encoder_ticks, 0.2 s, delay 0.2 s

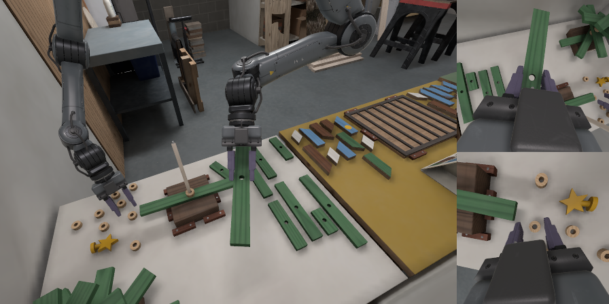R joints 5 29 -43 70 -29 -17 11, 373 -163 69, 26 43 -87, 85 -52 -1, 46. L joints -24 38 -51 125 64 -45 14, 298 242 288, 67 17 -72, 24 -97 0, 39. Torso joints 682. Base. Camera 610 333 696, -66 -26 -70, -31 95 -6
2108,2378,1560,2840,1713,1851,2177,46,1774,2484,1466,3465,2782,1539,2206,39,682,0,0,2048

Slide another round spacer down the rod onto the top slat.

2110,2374,1558,2830,1718,1854,2172,46,1776,2433,1387,3563,2792,1554,1980,1,683,0,0,2048
